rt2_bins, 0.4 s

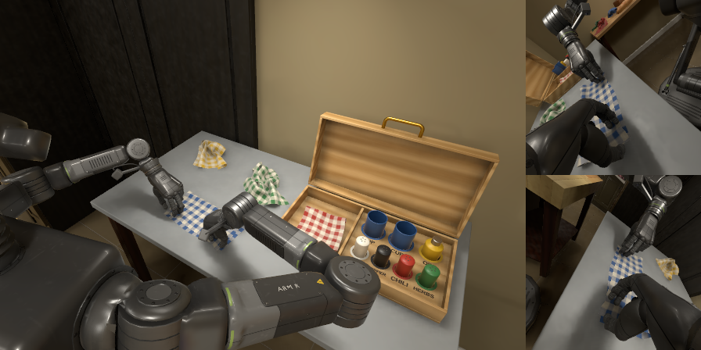R 399 -118 15, 0 0 -100, 48 88 0, 25, tips 16 30 122, 23 72 124, 6 68 124, -10 40 63, -21 39 56. L 480 93 16, 0 0 -100, 28 96 0, 36, tips 15 -21 124, 24 -73 125, 6 -73 125, -10 -40 66, -21 -39 60. Base. Camera -118 -426 724, 75 24 -62, 29 -96 -1

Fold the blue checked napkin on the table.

0 128 128 136 128 128 128 161 127 121 130 129 130 128 128 132 129 128 128 131 127 128 131 128 128 137 128 128 128 160 128 128 128 128 128 128 128 128 128 128 128 128 128 128 128 128 128 128
